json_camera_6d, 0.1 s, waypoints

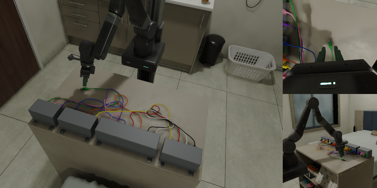R -324 -68 1158, -24 74 62, -4 -65 76, 29. Base. Camera 1739, 7 -67 -74
{"arm": {"position": [-0.324, -0.068, 1.158], "rotation": [-0.969, -0.158, -0.190, -0.042, -0.649, 0.759], "gripper": 0.029}, "base": [0.000, 0.000, 0.000]}

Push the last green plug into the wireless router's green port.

{"arm": {"position": [-0.323, -0.067, 1.152], "rotation": [-0.947, -0.014, -0.320, -0.209, -0.731, 0.650], "gripper": 0.029}, "base": [0.000, 0.000, 0.000]}
